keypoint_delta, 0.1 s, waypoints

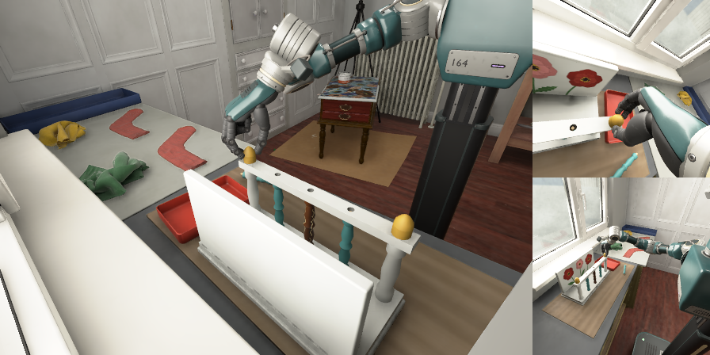R -50 272 522, 0 100 -1, -98 0 -20, 20, tips 15 30 124, 23 65 125, 6 64 124, -10 40 64, -21 39 58. Base. Camera 484, -3 55 84, 100 5 0

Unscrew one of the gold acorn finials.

R500500499482501500515501503t503518494i499492498m499493498r500500497l501500497 B500499500
